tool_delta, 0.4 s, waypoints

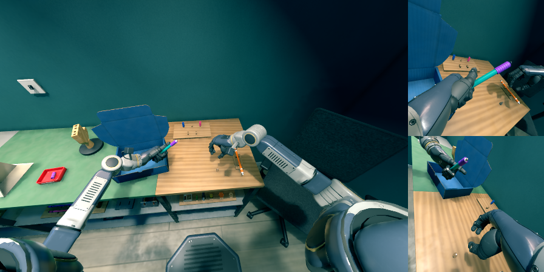R 61 562 385, -14 99 -7, -73 -6 68, 24, tips 14 27 124, 24 66 125, 7 66 125, -10 40 66, -21 39 60. L -159 562 354, 87 49 -11, -9 -7 -99, 0, tips 54 -100 78, 23 -46 56, 6 -43 52, -12 -41 46, -28 -39 49. Base. Head -5 48. Camera 1482, 0 74 67, 100 0 0

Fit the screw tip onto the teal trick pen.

R478474587508484485499t500499500i500499500r500500500l500500500 L500500500t500500500i500500500m500498500r500499499l500499499 B500500500 E500500
